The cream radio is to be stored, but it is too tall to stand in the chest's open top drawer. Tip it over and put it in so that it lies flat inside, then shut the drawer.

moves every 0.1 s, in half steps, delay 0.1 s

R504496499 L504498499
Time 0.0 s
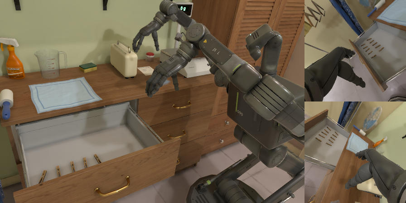C529 R500587537500600500408500460096t515488623i521606624m504606625r487607622l472604602e577575589 L518594440500600500592500540096t515512623i521394624m504394625r487393622l472396602e585567387

R504490499 L504490499e495502505
R506476501500500502500e505482503 L506476501500500502500e489506506
R508460500e509464504 L508458500e490500510
R508446500498500502500e511446502 L508446500e491492516
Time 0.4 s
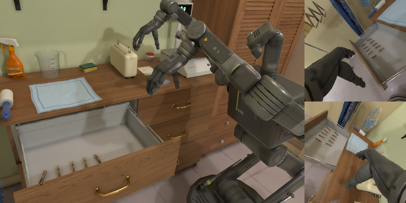C529 R501584537500600500408500460096t515488623i521606624m504606625r487607622l472604602e577573589 L518591441500600500592500540096t515512623i521394624m504394625r487393622l472396602e584567388

R506440501e512436498 L506440499e494484522
R504444499e510438498 L502448500498500500500e496482521
R502452498e506442499 L502454498e500478518
R500454498e506444499 L500456498e501476516
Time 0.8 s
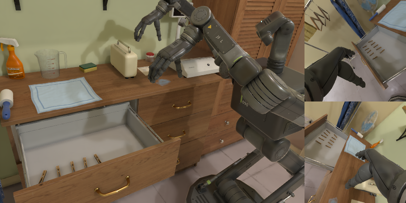C529 R502573538499600499408499460096t515488623i521606624m504606625r487607622l472604602e580561589 L519579441499600499592501540096t515512623i521394624m504394625r487393622l472396602e583564391

R500458498e506446499 L502458498e501476516
R502458498e504450499 L502460500e501478516
R502462498e504452499 L502462498e501480514
R500462498502500500500e502454500 L500462498502500500500e497484517
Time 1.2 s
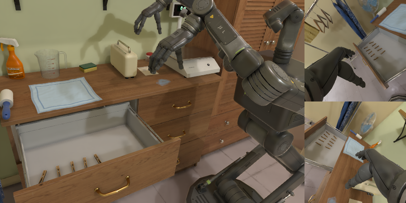C529 R501564537499600499408499460096t515488623i521606624m504606625r487607622l472604602e581549589 L519571441499600499592501540096t515512623i521394624m504394625r487393622l472396602e584560394

R500468498e500456502 L500470498e495490517
R499478496e501466504 L500482498e493502516
R499492496 L499494496e492514512
hold
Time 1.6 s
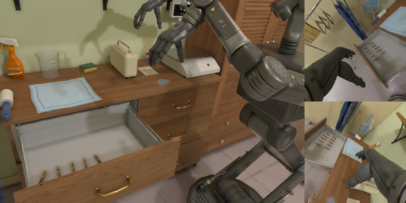C529 R500559537500600500408500460096t515488623i521606624m504606625r487607622l472604602e582540589 L518566441500600500592500540096t515512623i521394624m504394625r487393622l472396602e583557396

hold
L504494499500500500500
R506494499500500500500
Rt500501501i500499501m500498500r500498500l500499501 Lt500499500i500501500m500502500r500502500l500501501
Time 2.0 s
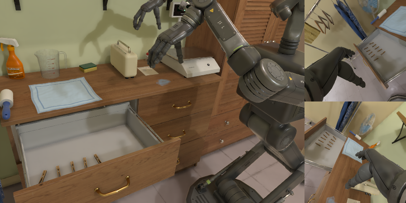C529 R500560537500600500408500460096t515488623i521606624m504606625r487607622l472604602e581540589 L518566440500600500592500540096t515512623i521394624m504394625r487393622l472396602e583559397

R500498508501500504500t500507501i500493501m500493500r500493500l500495503 L501496485t500496501i500505501m500505500r500505500l500503502e506490491
R494504520502498508500t500511501i500488501m500488500r500488500l500492504 L497496464498502502500t500496501i500505501m500505500r500505500e514486470
R487510535505498513500t500515501i500486501m500488500r500488500l501492504 L491496435497502507500t500493502i500504501m500501500l500503501e529478445
R481516547506498519500t500513500i500488500m500488500r500488500l501492504 L488498411498502509500t500498500i500501500m500502500e539474431
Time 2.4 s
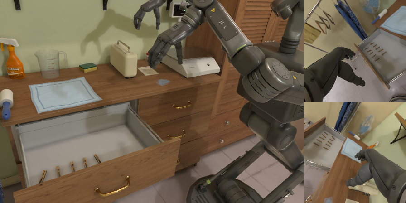C529 R499560540497600501409497459083t515497624i521595626m504597625r488597622l472598606e582541590 L517566436499600499592501539094t515508624i521399625m504398625r488398622l472399604e584558394

R474516561509498523500t500512500i500489500m500488500r500488500l500492503 L484494395496502511500m500501500e542482428
R470522572509496525500t500513500i500490500m500488500r500488500l500490502 L483496387496504511500e537502433
R467528578509496525500t500511500i500489500m500488500r500488500l500488501 L481498388496504511500t500501500e533516440
R464532583509496523500t500506500i500498500m500499500r500495500l500492500 L480498386496502511500e531518444
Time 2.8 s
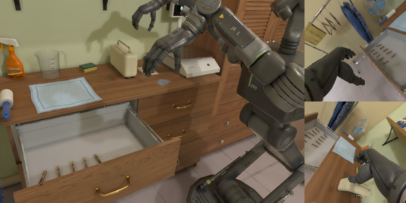C529 R492565553481598506411485457052t515514624i521580626m504581625r488581622l473585610e582554596 L513566415492600497593509537092t515507624i521400625m504399625r488399622l472400604e592555380

R464532581508498519500t500498500i500499500m500499500r500499500l500500499e490562510 L481496388496502511500e529522453
R463532579508498517500t500501500i500498500m500497500r500498500l500498500e508522509 L482496385496504511500e526526458
R466532581507498515500t501511498i500491499m500495499l500497500 L484498385496504511500
R466534583507496513500t500501500i500498500m500499500r500499500l500498500 L484496385496502511500
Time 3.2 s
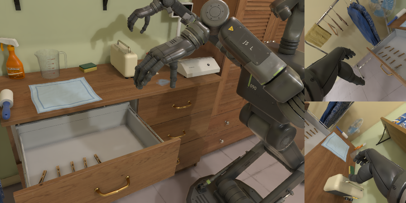C529 R483572570468594510414476454044t515517624i521576626m504577625r488577622l472580609e582569599 L508566392485599495592516534092t515507624i521400625m504399625r488399622l472400604e598560369

R464538581506496509500t500499500m500499500r500499500l500498500 L483496387496502511500
R462540581507498505500i500502500l500499500e498496498 L481498388496504511500
R463540577507496503500e485508495 L481498388497504513500
R464538575506496501500e473514489 L480498386497502513500
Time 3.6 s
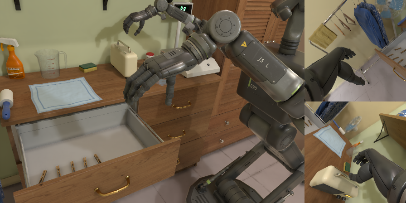C529 R475580587463592513417474451041t515519624i521575625m504575625r488575622l472577609e584569600 L503566369477597492592524532092t515507624i521400625m504399625r488399622l472400604e603564363

R469536568504496499500e410624459 L483498387494502511500
R472534561505498497500e411620453 L482498393494502509500
R476532554502500498500 L486494415496502509500
R483522536504498497500 L490498441497502507500
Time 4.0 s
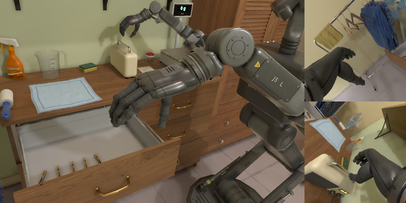C529 R468588601463592515418475448041t515519624i521574625m504575625r488575622l472577609e573583595 L499565346470595490590531529092t515507624i521400625m504399625r488399622l472400604e605564362

R497502517 L499498467
R503496504 L503496487
L505496497500500502500
hold
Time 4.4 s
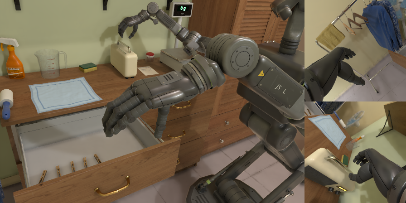C529 R467590604463592515419477447041t515519624i521574625m504575625r488575622l472577609e567586592 L498565340468594489590534528092t515507624i521400625m504399625r488399622l472400604e604564362

hold
R502496498
hold
L504496499
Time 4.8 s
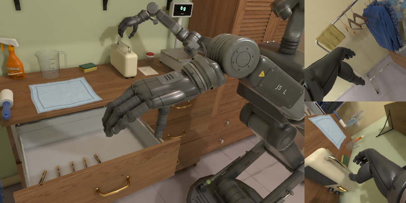C529 R466590604463592516419477447041t515519624i521574625m504575625r488575622l472577609e567586591 L498565340468594490590534528092t515507624i521400625m504399625r488399622l472400604e604564362

hold
hold
hold
R500504500503500493500t500504500i500496500m500496500r500495500l500495500
R496514499505502487500i500495500m500495500
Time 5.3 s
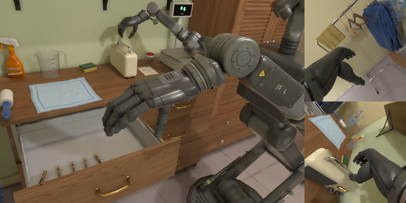C529 R467590604464592516419477447041t515519624i521574625m504575625r488575622l472577609e567586591 L498565340468594490590534528092t515507624i521400625m504399625r488399622l472400604e604564362

R491522496508502480500t500504500i500495500m500495500r500495500l500495500
R487528497509502476500t500504500m500497500
R487534499508500480500m500499500
R490540502505500487500t501513497i500493498m500497499
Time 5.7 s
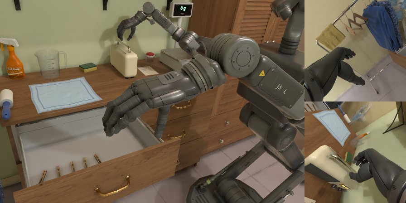C529 R465595604476595520416490447031t515523624i521569625m504569625r488569622l472572609e559585585 L498565340468594490590534528092t515507624i521400625m504399625r488399622l472400604e604564362

R493542508t500501500i500499500m500499500
R495534507502500500500t500508498i500496499m500497499
R499520506t499495502i500503501m500501501
Ri500503501 L504498499
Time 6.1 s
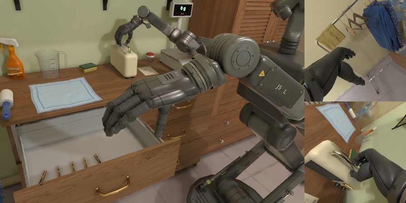C529 R463603605482596523416497446021t516530623i521565625m504567625r488569622l472571609e556585582 L498565340468594490590534528092t515507624i521400625m504399625r488399622l472400604e604564362

hold
R504496497t500502500i500498500m500497500r500497500l500497500
Rt500506500i500495500m500495500r500495500l500495500
Rt500506500i500495500m500494500r500495500l500495500
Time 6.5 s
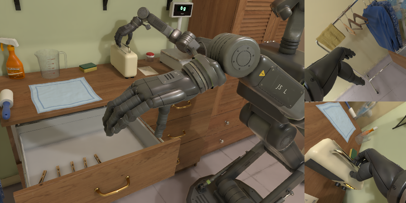C529 R462604606481596523416497446026t515527625i521567625m504568626r488568622l472570609e556585582 L498565340468594490590534528092t515507624i521400625m504399625r488399622l472400604e604564362

Rt500505500i500495500m500495500r500495500l500495500
Rt500505500i500495500m500494500r500495500l500495500
Rt500505500i500495500m500494500r500495500l500495500
Rt500505500i500494500m500494500r500494500l501495500
